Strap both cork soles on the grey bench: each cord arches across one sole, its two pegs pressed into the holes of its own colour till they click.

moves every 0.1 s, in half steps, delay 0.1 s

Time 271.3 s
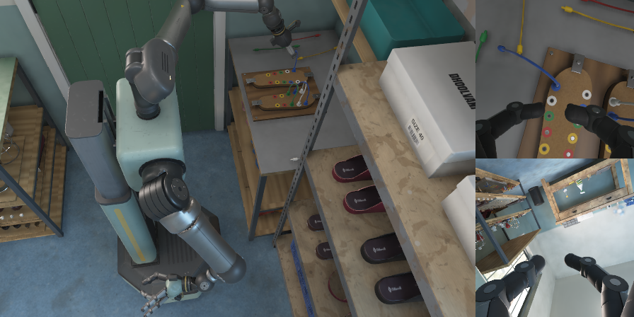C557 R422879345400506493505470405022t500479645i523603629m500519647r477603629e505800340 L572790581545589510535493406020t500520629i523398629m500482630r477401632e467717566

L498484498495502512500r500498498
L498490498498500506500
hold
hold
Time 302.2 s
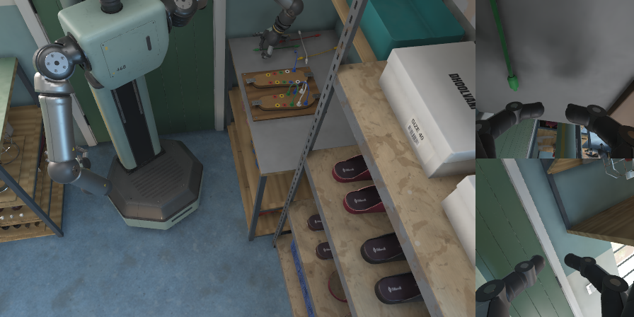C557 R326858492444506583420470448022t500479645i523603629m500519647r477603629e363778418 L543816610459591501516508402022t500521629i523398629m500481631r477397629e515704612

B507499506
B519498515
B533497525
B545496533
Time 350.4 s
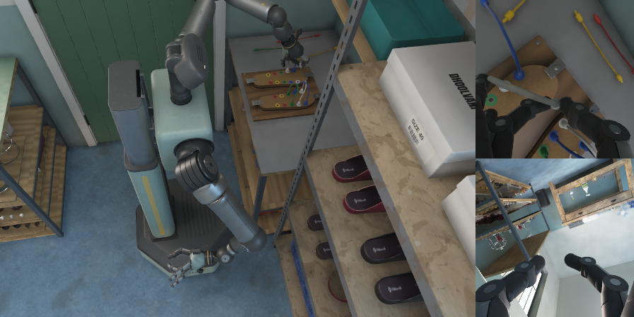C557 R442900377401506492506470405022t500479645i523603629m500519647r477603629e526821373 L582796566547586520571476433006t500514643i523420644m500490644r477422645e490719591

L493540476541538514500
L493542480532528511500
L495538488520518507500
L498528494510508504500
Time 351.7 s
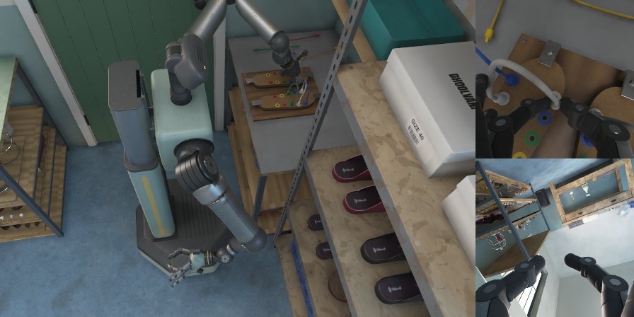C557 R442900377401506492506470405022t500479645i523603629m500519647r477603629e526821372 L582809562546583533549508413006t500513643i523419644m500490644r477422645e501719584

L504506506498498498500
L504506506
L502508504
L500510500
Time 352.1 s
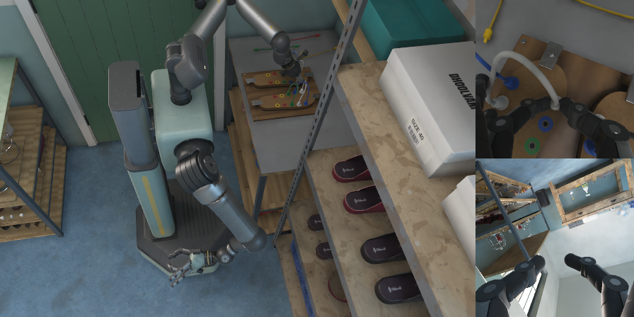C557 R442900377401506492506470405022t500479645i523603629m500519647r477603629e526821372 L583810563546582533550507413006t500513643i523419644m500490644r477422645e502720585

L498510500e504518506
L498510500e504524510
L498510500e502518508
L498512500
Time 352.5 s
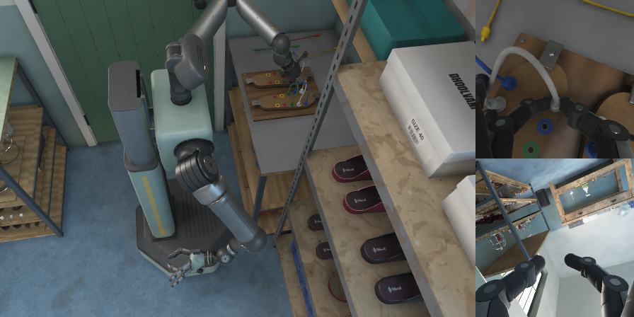C557 R442900377401506492506470405022t500479645i523603629m500519647r477603629e526821373 L583812563546582533550507414006t500513643i523419644m500490644r477422645e502723586

L498516500
L498518502
L498516502
L498500502500500500500
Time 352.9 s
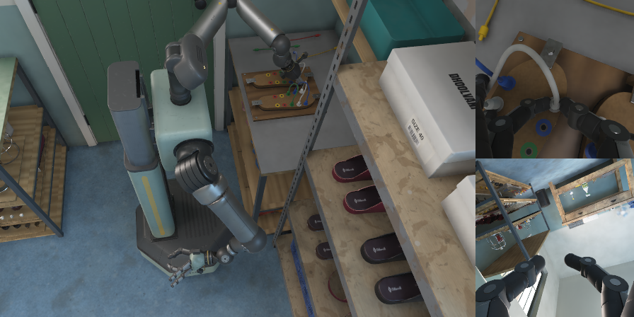C557 R442901377401506492506470405022t500479645i523603629m500519647r477603629e526821373 L583813563546582533550507414005t500513643i523419644m500490644r477421645e503724586

hold
L498500502498500500500
hold
hold
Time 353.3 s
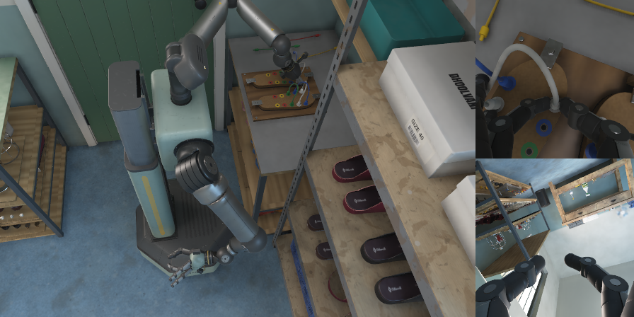C557 R442900377401506492506470405022t500479645i523603629m500519647r477603629e526821373 L583813563546582533550507414005t500513643i523419644m500490644r477422645e503723586

hold
L498508502
L498516502t500466476m500547459
L496524502t500465475m500548457
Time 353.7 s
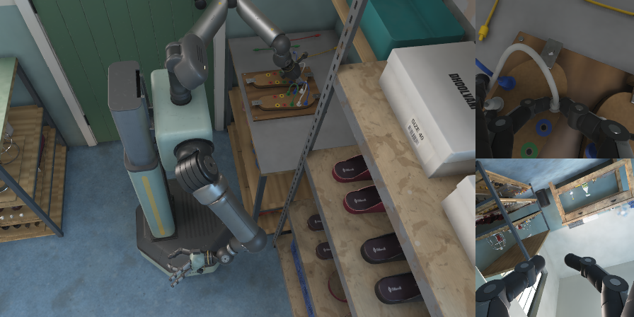C557 R442901377401507492506470405022t500479645i523603629m500519647r477603629e526821373 L583813563547582533550507414005t500513643i523419644m500490644r477422645e503724586

L496530502498500502500
L496530502m500549457
hold
hold
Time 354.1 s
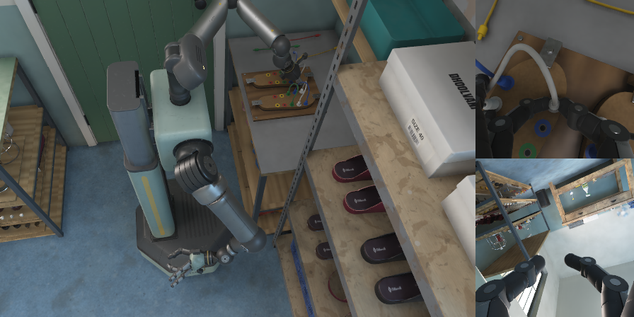C557 R442901377401507492506471405022t500479645i523603629m500519647r477603629e526821373 L583814563547582534550508414005t500512642i523419644m500489644r477421644e504724586

L494528504
L492528504
L492528504
L492530504
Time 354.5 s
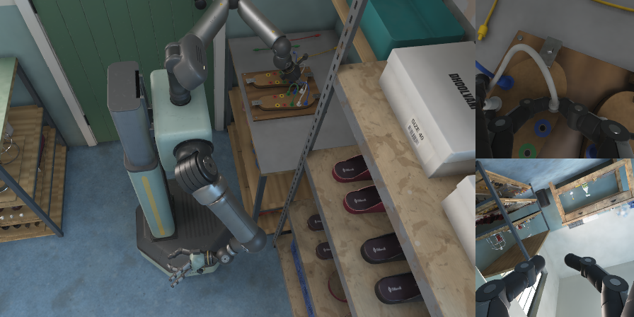C557 R442901377401506492506471405022t500479645i523603629m500519647r477603629e526821373 L583814563546582535549509413005t500512642i523419644m500489644r477421644e505724585

hold
hold
L492514504t500469480i500500499m500547462r500499500
L492502504t500482492i500491494m500531483r500492496
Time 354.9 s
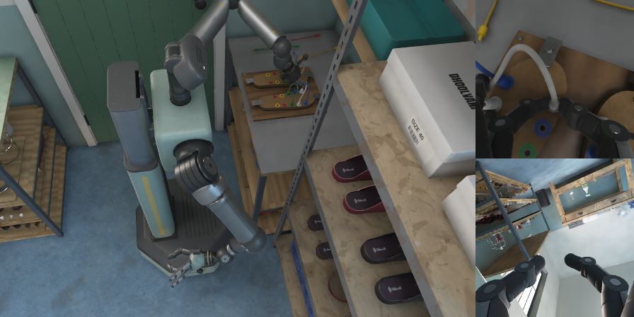C557 R442901377401506492506471405022t500479645i523603629m500519647r477603629e526821373 L583814563545582535549510413005t500512642i523419644m500489644r477421644e505724585

L492500504t500499501i500486492m500505499r500483490
Lt500507502i500484490m500493502r500480487
L494498502t500508502i500485489m500492502r500485489
L496494502t500507502i500489490m500491502r500490492
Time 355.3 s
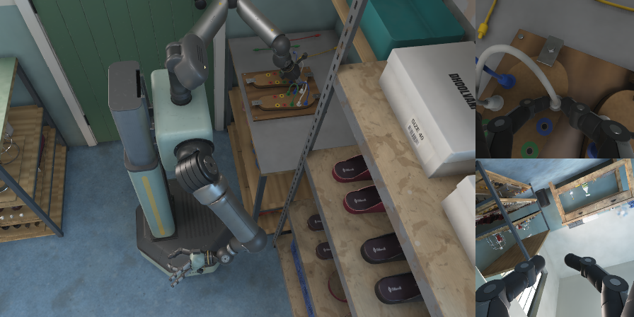C557 R442900377401506492506470405022t500479645i523603629m500519647r477603629e526821372 L583814563546583533549508413014t500517644i523403634m500485646r477403633e503724586

L498492500t500506502i500491492m500495501
Lt500502500i500495496m500499500
Lt500499500i500498498
Li500501501
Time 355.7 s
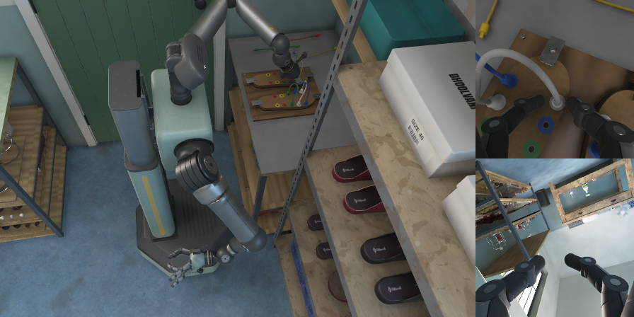C557 R442900377401506492506470405022t500479645i523603629m500519647r477603629e526821372 L582813563546583533550507413023t500522645i523396628m500481647r477398629e502724587

L496496500m500501500
L488482497494500500500
L480464497486498499500
L468442503480500505500
L460426508475506513500e433488527
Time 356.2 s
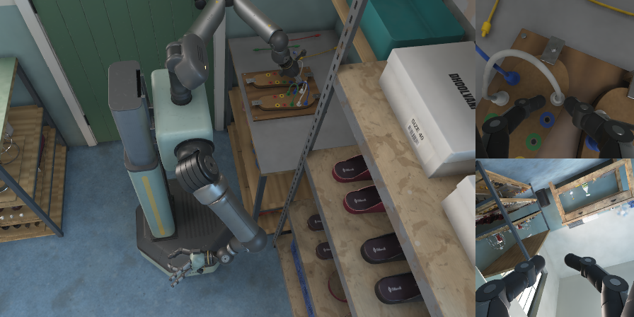C557 R442900377401506492506470405022t500479645i523603629m500519647r477603629e526821372 L580808563545585527550501414020t500520645i523397629m500482647r477398629e494723591

L467418515477514521500
L479420521483518525500
L491432522489520524500
L499444518493520518500e503466482
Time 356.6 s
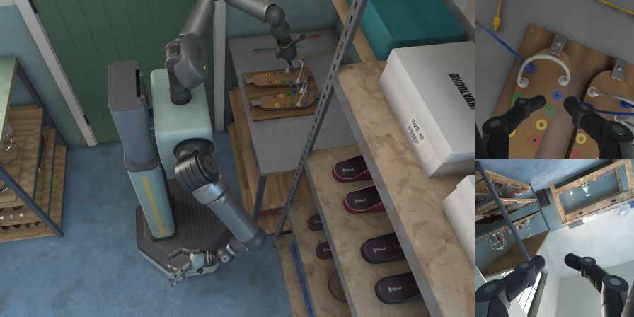C557 R442900377401506492506470405022t500479645i523603629m500519647r477603629e526821373 L574791566533594510541495409020t500520645i523397629m500482647r477398629e486719593

L501460512495514512500e505464480
L500472508498508508500e507474484
L500486504e506488490
L500496502500502502500e504496494
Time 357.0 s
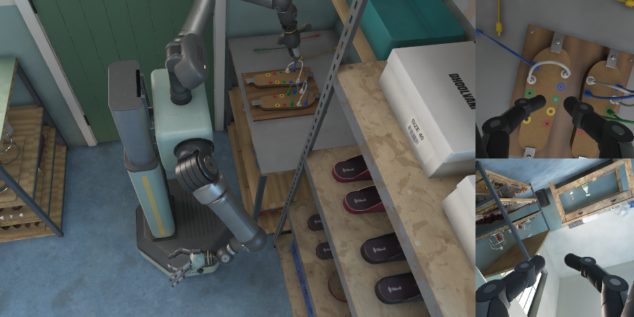C557 R442900377401506492506470405022t500479645i523603629m500519647r477603629e526821373 L574784569526597504533495406020t500520645i523397629m500482647r477398629e486714590

L498498500
hold
hold
hold
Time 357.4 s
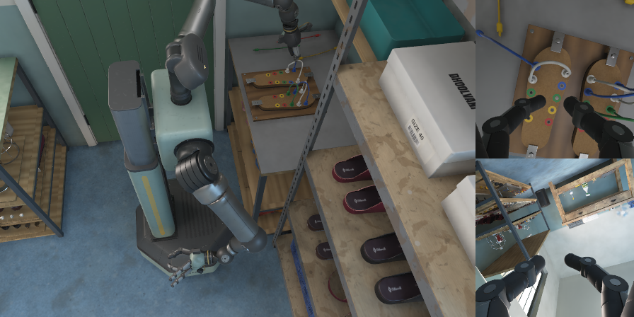C557 R442900377401506492506470405022t500479645i523603629m500519647r477603629e526821372 L574784569525597504532495406020t500520645i523397629m500482647r477398629e486714590

L500498506496486498500t500503500m500497500
L499496512490470496500t500505500m500495500
L499492520486452495500
L501490526482438495500
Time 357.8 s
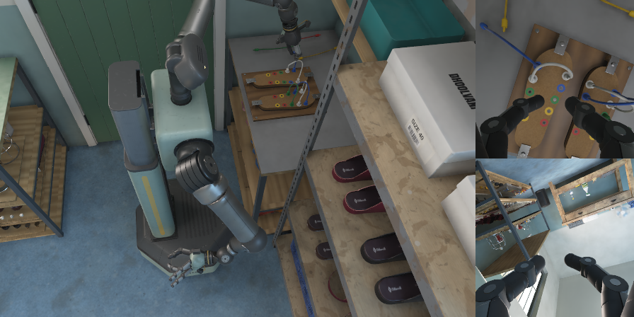C557 R442900377401506492506470405022t500479645i523603629m500519647r477603629e526821372 L574783572527596504551489415027t500523645i523397629m500478647r477398629e485715591

L503492528480432495500
L505492532478430495500e498508506
L505492532478430497500e498496500
L503492530480430499500e500488494
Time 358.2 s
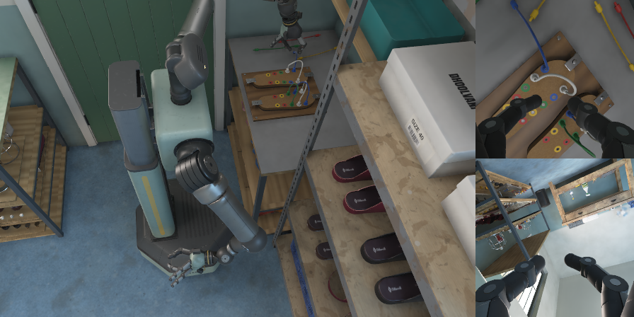C557 R442900377401506492506470405022t500479645i523603629m500519647r477603629e526821373 L576782579528596502586476455030t500525645i523397629m500477647r477398629e484717592

L505494530480428499500e504494494
L507494532480430499500e508502498
L505496532480430499500e510506500
L505496532482430499500e510504498
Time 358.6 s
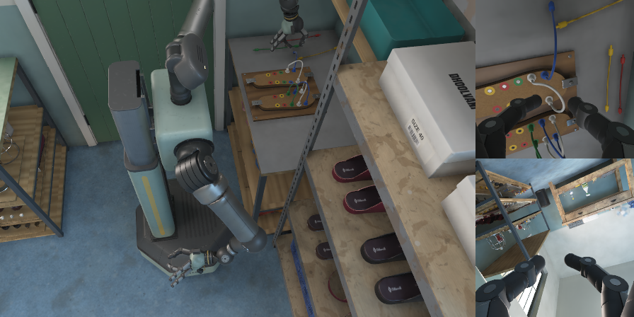C557 R442900377401506492506470405022t500479645i523603629m500519647r477603629e526821373 L577781586527596503596472508030t500525645i523397629m500477647r477398629e485717592

L505496532482428499500
L505498530482428499500e512498495
L507498532482428499500e510492492
L507498532482428499500e512496493
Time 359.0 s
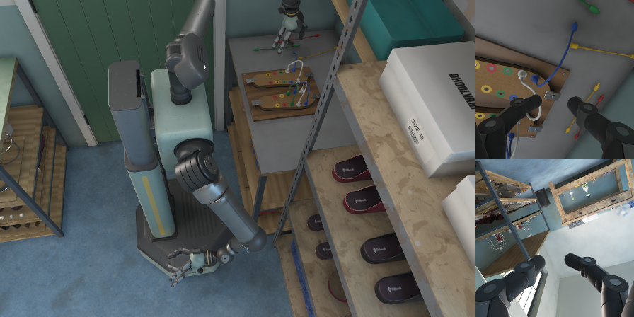C557 R442900377401506492506470405022t500479645i523603629m500519647r477603629e526821373 L578781594526596504576477560030t500525645i523397629m500477647r477398629e487716591

L505502532482428499500e514506497
L505504532484428499500e514508497
L505504532486428497500e516508497
L505506532486428497500e516508497
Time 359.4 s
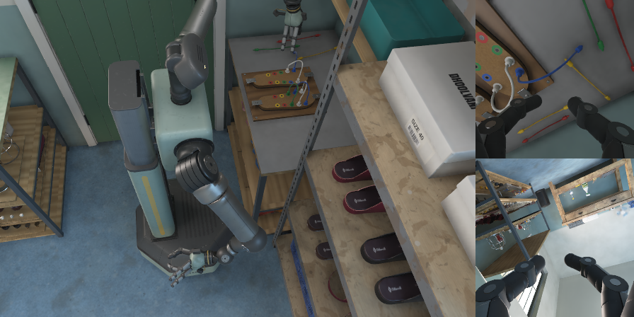C557 R442900377401506492506470405022t500479645i523603629m500519647r477603629e526821372 L580782601525597506532486594030t500525645i523397629m500477647r477398629e489718590

L505508530484428497500
L505510530486428497500
L505514532488428497500
L505516532488426495500
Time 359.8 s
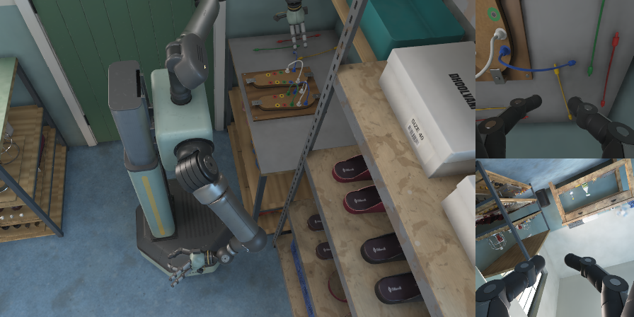C557 R442900377401506492506470405022t500479645i523603629m500519647r477603629e526821372 L581784608523597508486495599030t500525645i523397629m500477647r477398629e492719590

L505518530488426495500
L505522530488428495500e520504491
L505526528490428496500e522500489
L503530528490428496500e528508491
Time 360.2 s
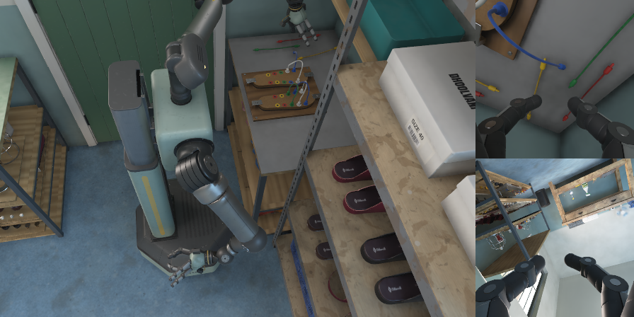C557 R442900377401506492506470405022t500479645i523603629m500519647r477603629e526821372 L583790616521597513430505571030t500525645i523397629m500477647r477398629e497722589

L505538526492430498500e532522491
L505546526492432500500e539530488
L507548522494444500500e541530486
L507546516494456502500
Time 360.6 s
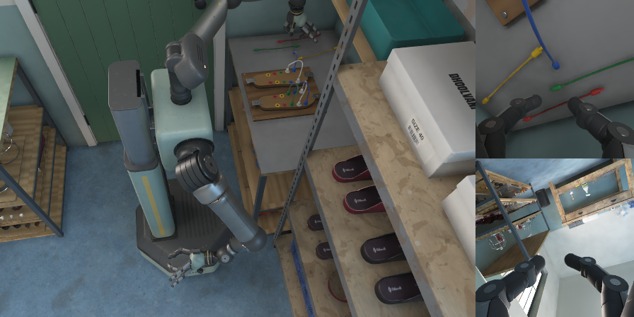C557 R442900377401506492506470405022t500479645i523603629m500519647r477603629e526821373 L584798621515598516406509534030t500525645i523397629m500477647r477398629e502726587

L506536510496470504500
L504528506498482504500
L502514500
hold
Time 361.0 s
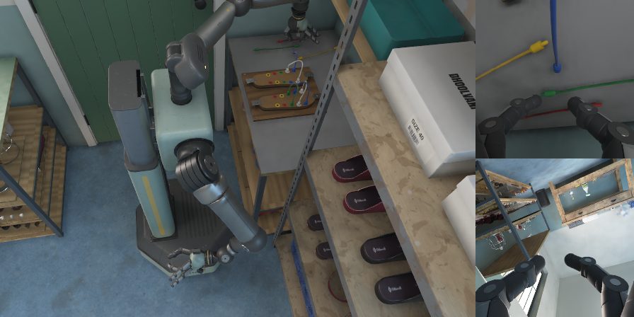C557 R442900377401506492506470405022t500479645i523603629m500519647r477603629e526821373 L585806624510598515401507514030t500525645i523397629m500477647r477398629e511731583

hold
L498496500500500500500
hold
L498498498
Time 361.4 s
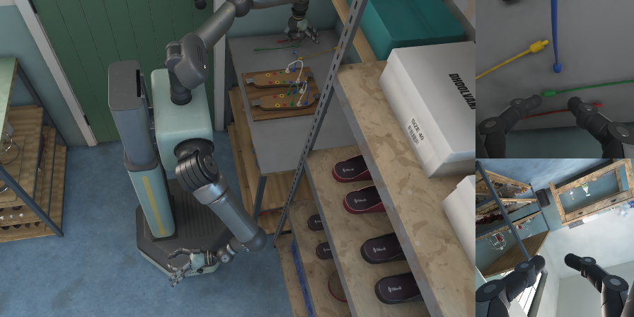C557 R442900377401506492506470405022t500479645i523603629m500519647r477603629e526821372 L585806624510598515401508514030t500525645i523397629m500477647r477398629e511731583

L496502494
L495514484504500500500
L493528472506498498500
L493532468506498498500
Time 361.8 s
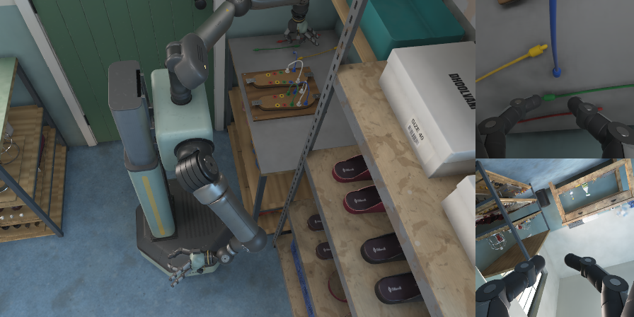C557 R442900377401506492506470405022t500479645i523603629m500519647r477603629e526821373 L585809621510598518401507514030t500525645i523397629m500477647r477398629e508732586

L495528470506500498500
L497514482
L496502494
hold
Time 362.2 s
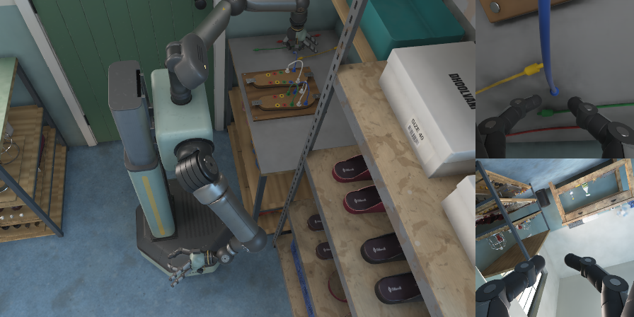C557 R442900377401506492506470405022t500479645i523603629m500519647r477603629e526821373 L584813617511597520401508514030t500525645i523397629m500477647r477398629e506734588

L498498498
L498500498
L500512502
L502524506t500498500m500502500
L504528506t500495499i500501501m500506499r500501501
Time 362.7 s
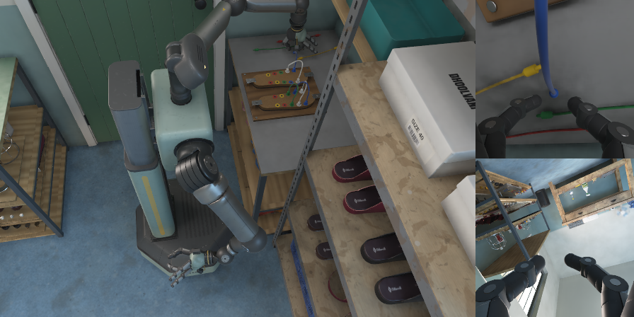C557 R442900377401506492506470405022t500479645i523603629m500519647r477603629e526821373 L585816618511597520401508514030t500525645i523397629m500477647r477398629e506735588

L502524504t500498500i500501500m500502500r500499500
L500516502502500500500t500498499m500502499
L500508502t500491497i500501501m500512496r500503503
L498504500t500499500i500497498m500501500r500501501
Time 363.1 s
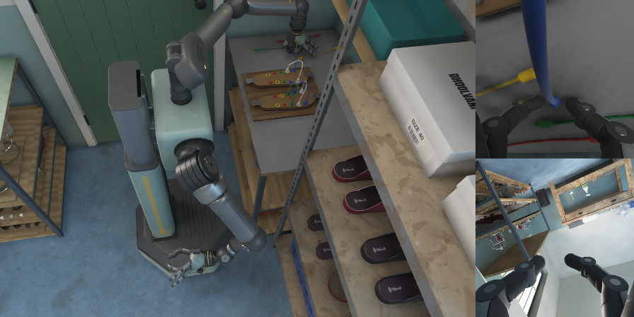C557 R442900377401506492506470405022t500479645i523603629m500519647r477603629e526821373 L585821619510597521401507514021t500521644i523401633m500482646r477398630e508737588

Lt500495499i500497497m500506499
Lt500503501i500497497m500495502
Lt500501501m500499501r500499499
Lt500498501m500502501
hold
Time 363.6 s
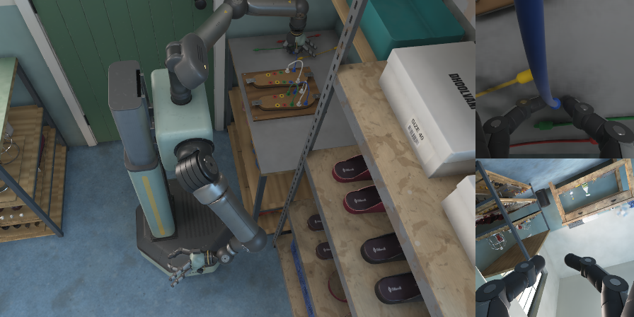C557 R442900377401506492506470405022t500479645i523603629m500519647r477603629e526821373 L585821619510597521401507514018t500519645i523401632m500484646r477398630e507737588

Lt500496500
Lt500495500m500504500
Lt500495500m500504500
Lt500499500m500500501
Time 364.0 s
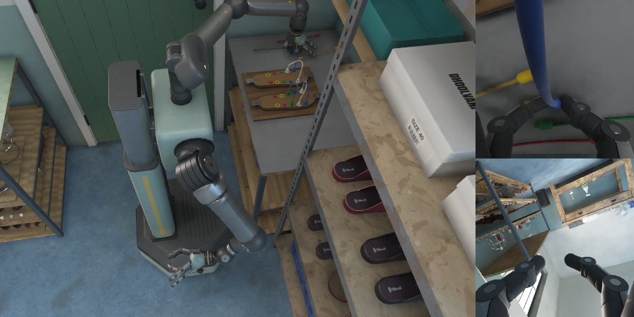C557 R442900377401506492506470405022t500479645i523603629m500519647r477603629e526821373 L585821619510597521401507514010t500515645i523401632m500487647r477399631e507737588

Lt500491496i500498498m500515493r500500499
Lt500481491i500501501m500530483r500503502
Lt500474485i500504503m500539473r500506505
Li500506505m500537475r500506505
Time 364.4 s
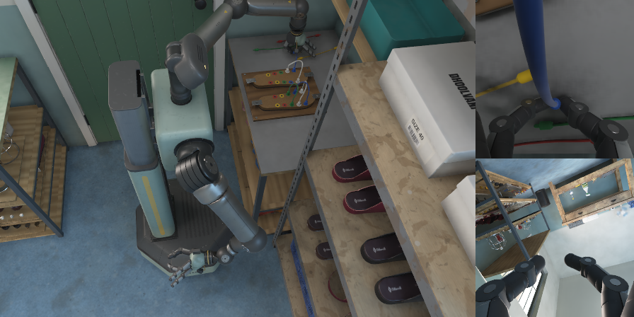C557 R442900377401506492506470405022t500479645i523603629m500519647r477603629e526821373 L585821619510597521401507514006t500514644i523403634m500489646r477405635e507737588

Lt500474485i500506505m500537475r500505503
Lt500475486i500507505r500504503
Li500505503
Lr500505503
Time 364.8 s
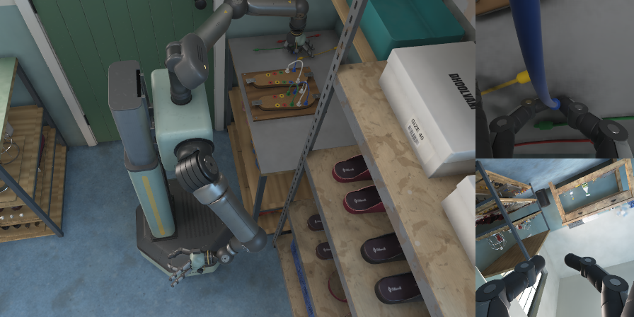C557 R442900377401506492506470405022t500479645i523603629m500519647r477603629e526821373 L585821619510597521401507514006t500513644i523412641m500489646r477409639e507737588

L500494498r500502501
L504474492498508500500
L511450482498520500500r500502501
L517428469500538500500r500504502e503460486
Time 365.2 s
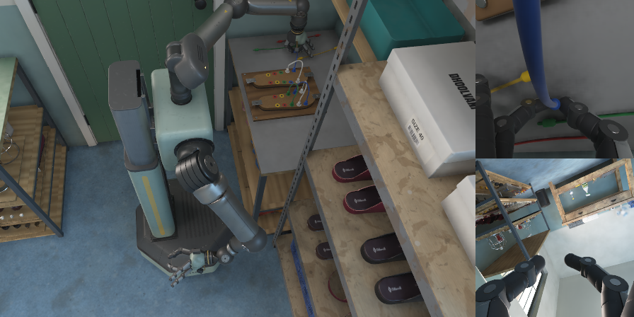C557 R442900378401506492506470405022t500479645i523603629m500519647r477603629e526821373 L587816617512597519402507521006t500513644i523416643m500489646r477412640e508735587

L520418455502554502500e501450482
L520420445506564502500r500504502
L517430441510570502500r500504502
L513442440514572503500
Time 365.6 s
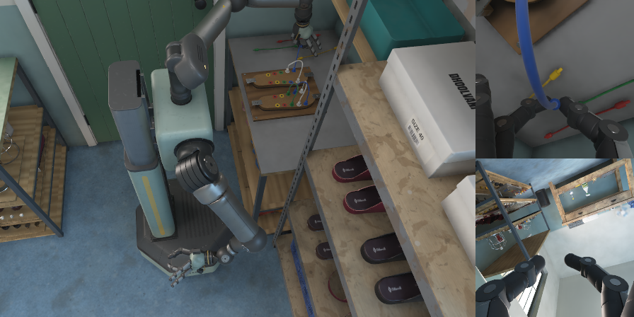C557 R442900377401506492506470405022t500479645i523603629m500519647r477603629e526821373 L591800606518597516422504562006t500513644i523416643m500489646r477417643e506725585

L511450438514572503500
L507456438516572503500r500503501
L505460438516574501500e482470495
L498466442516574501500e478474499
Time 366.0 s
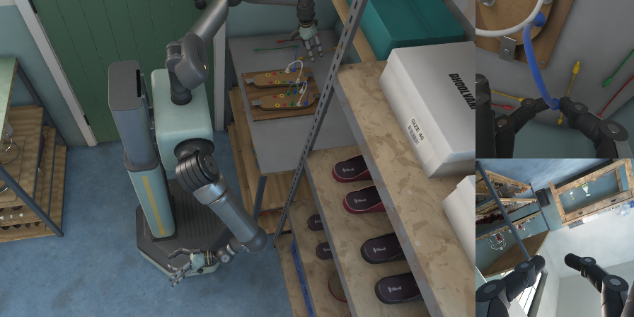C557 R442900377401506492506470405022t500479645i523603629m500519647r477603629e526821373 L594790593525596516467493594006t500513644i523416643m500489646r477421645e502718584

L494472444516574499500r500502501e478480503
L492478448518574499500
L488482451520574499500
L486486451520574497500
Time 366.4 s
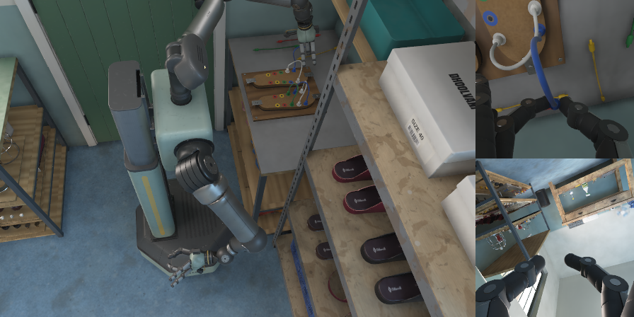C557 R442900377401506492506470405022t500479645i523603629m500519647r477603629e526821372 L592786581533594513522480595006t500513644i523416643m500489646r477422645e496715585

L484488455522572497500
L480492459524574497500e469494513
L476498461526574497500e471506519
L473502467528572495500e473518523
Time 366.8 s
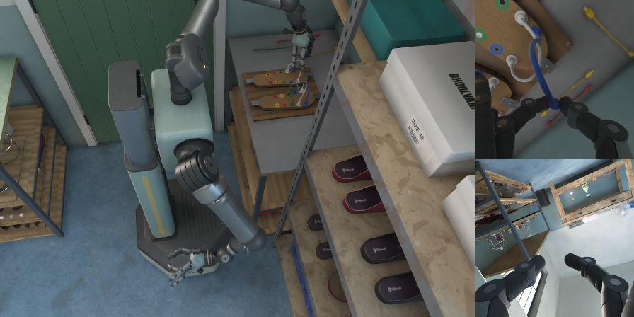C557 R442900377401506492506470405022t500479645i523603629m500519647r477603629e526821373 L589784572541591509567464565006t500513644i523416643m500489646r477423645e490715589

L473506473530572495500
L473508475532570497500
L471510477534568499500
L471514481538568500500e481522517
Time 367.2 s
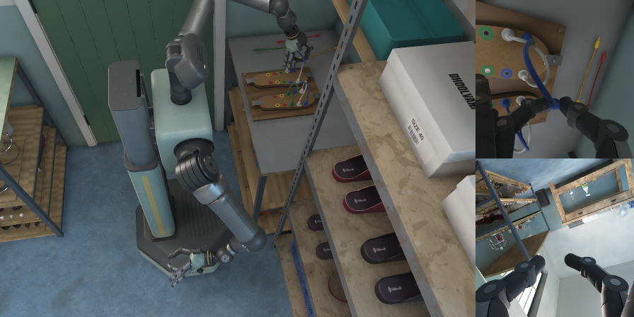C557 R442900377401506492506470405022t500479645i523603629m500519647r477603629e526821373 L583786566547588507587453513006t500513644i523416643m500489646r477423645e484718593

L469518485540566500500
L471522487542564502500
L473524487546562504500
L475528487550560508500
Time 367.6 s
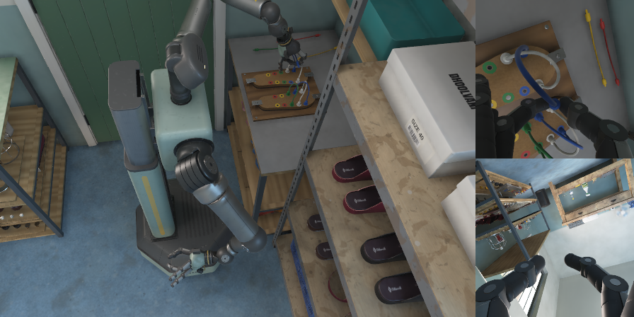C557 R442900377401506492506470405022t500479645i523603629m500519647r477603629e526821373 L577791563550586511580459456006t500513644i523416643m500489646r477423645e481721595

L476530489552556510500
L480536489554554512500e531478479
L484540491551548514500e541474472
L490540492543540514500
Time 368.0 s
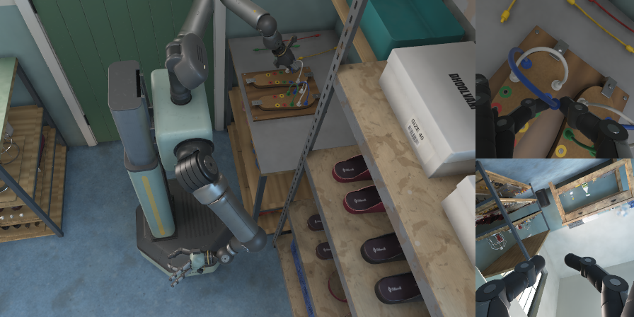C557 R442900377401506492506470405022t500479645i523603629m500519647r477603629e526821373 L573799562549583525556491418006t500513644i523416643m500489646r477423645e487717591

L494540492535530514500
L500536494524518509500
L502528496514510507500
L500514498
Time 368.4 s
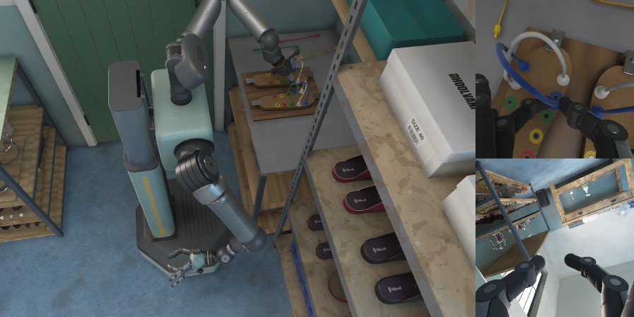C557 R442900377401506492506470405022t500479645i523603629m500519647r477603629e526821372 L573807561547582533542512410006t500513644i523416643m500489646r477423645e496716586

L500504500
hold
L498498500
Lt500472484m500542469
L502500500t500469481m500545464
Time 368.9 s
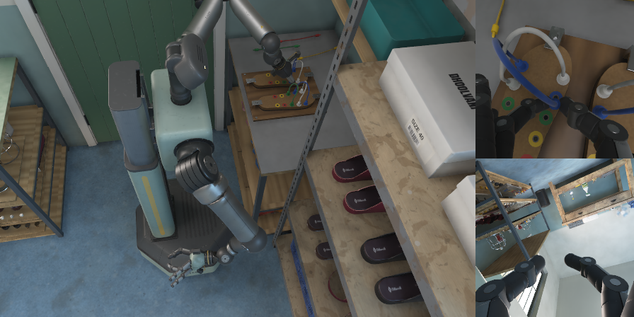C557 R442900377401506492506470405022t500479645i523603629m500519647r477603629e526821372 L573808561547582533541512410006t500513644i523416643m500489646r477423645e496716586

L504504502t500468480m500546463
L506506504500502500500
L506506504
L504506504
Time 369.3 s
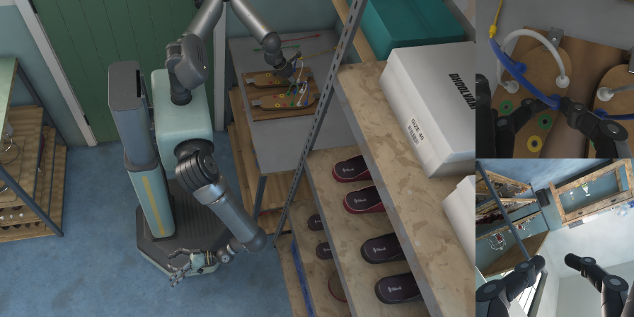C557 R442900377401506492506470405022t500479645i523603629m500519647r477603629e526821372 L575809561547582533541512410005t500513644i523416643m500489645r477423645e497717586

L502508504e506516506
L500508502e506522508
L500508500e506518506
L498508498
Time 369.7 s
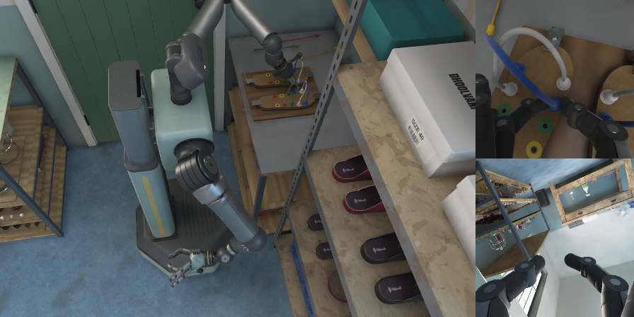C557 R442900377401506492506470405022t500479645i523603629m500519647r477603629e526821373 L575811562547582533541512409005t500513644i523416643m500489645r477423645e498720588

L498508500
L498508500
L498508500
L498510500
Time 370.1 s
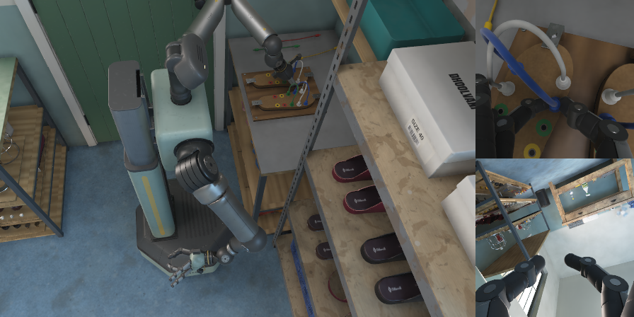C557 R442900377401506492506470405022t500479645i523603629m500519647r477603629e526821373 L575813562548582533541512410005t500512644i523416643m500489645r477423645e498721588

L498512500
hold
hold
L498512500
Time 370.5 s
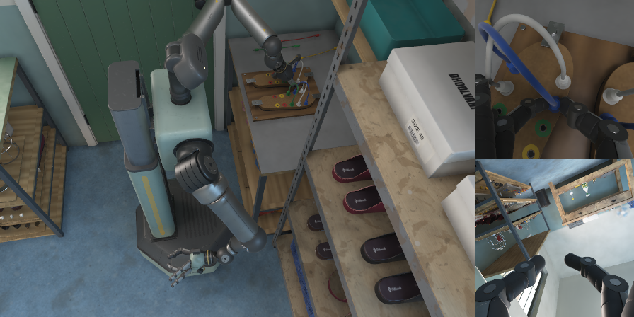C557 R442901377401506492506470405022t500479645i523603629m500519647r477603629e526821373 L575814562548582533541512410005t500512643i523416643m500489645r477423645e499722588

L498516500t500464475m500550455
L498520500498500502500t500463474i500496497m500551453
L498524500m500552452e508520502
L498524502t500464474e506520504
